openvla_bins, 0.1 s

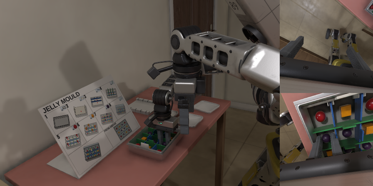R 104 209 1078, 9 92 38, -84 -13 52, 21. L 127 66 682, 8 92 38, 28 -39 88, 110. Base. Camera 647, -8 -92 -38

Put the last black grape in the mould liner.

128 128 128 128 128 128 46 128 128 128 128 128 128 255 128 128 128
